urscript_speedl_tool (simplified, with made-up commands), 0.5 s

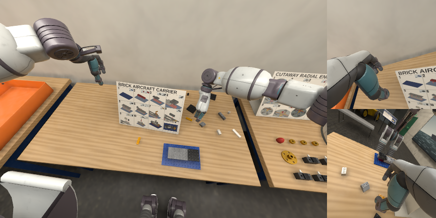R 236 646 410, 0 100 0, -44 0 -90, 40, tips 22 17 145, 22 100 147, 8 54 93. L -321 384 482, 0 100 0, 24 0 -97, 69, tips 21 -13 153, 30 -103 155, 6 -102 154. Base. Camera 734, 0 81 58, 100 0 0

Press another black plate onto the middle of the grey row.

right: speedl(in_tool([-0.019, -0.031, -0.006, 0.00, 0.00, 0.10]), a=5)
right: rq_move(170)
right: set_thumb([0.000, 0.000, 0.000])
right: set_index([0.000, 0.000, 0.000])
right: set_middle([0.000, 0.000, 0.000])
left: speedl(in_tool([0.000, 0.000, 0.000, 0.00, 0.00, 0.00]), a=5)
left: rq_move(109)
left: set_thumb([0.000, 0.000, 0.000])
left: set_index([0.000, 0.000, 0.000])
left: set_middle([0.000, 0.000, 0.000])
set_base([0.000, 0.000, 0.000])
